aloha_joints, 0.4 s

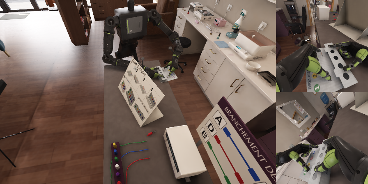R joints 33 24 -59 89 -6 -12 130, 540 62 44, 16 97 -20, 99 -17 -2, 66, tips 11 -6 123, 14 105 124, 6 44 74, -10 40 66, -22 39 59. L joints 38 40 -41 92 69 -51 30, 548 132 37, -10 -59 -80, -99 16 0, 69, tips 14 10 124, 15 -104 124, 6 -44 74, -10 -40 66, -21 -39 60. Torso joints 441. Base. Camera 1287 -509 842, -59 27 -76, 42 91 0
[0.671, 0.700, -0.714, 1.598, 1.201, -0.892, 0.531, 0.71, 0.014, 0.010, 0.124, 0.015, -0.104, 0.124, 0.006, -0.044, 0.074, -0.010, -0.040, 0.066, -0.021, -0.039, 0.060, 0.575, 0.417, -1.037, 1.554, -0.100, -0.201, 2.273, 0.69, 0.011, -0.006, 0.123, 0.014, 0.105, 0.124, 0.006, 0.044, 0.074, -0.010, 0.040, 0.066, -0.022, 0.039, 0.059, 0.441, 0.000, 0.000, 0.000]

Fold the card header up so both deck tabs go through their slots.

[0.682, 0.771, -0.633, 1.457, 1.428, -0.929, 0.286, 0.74, 0.015, 0.012, 0.124, 0.015, -0.107, 0.123, 0.006, -0.043, 0.074, -0.010, -0.040, 0.066, -0.021, -0.039, 0.060, 0.572, 0.415, -1.034, 1.552, -0.106, -0.201, 2.269, 0.68, 0.012, -0.007, 0.122, 0.015, 0.106, 0.124, 0.006, 0.043, 0.073, -0.010, 0.040, 0.066, -0.022, 0.039, 0.059, 0.441, 0.000, 0.000, 0.000]
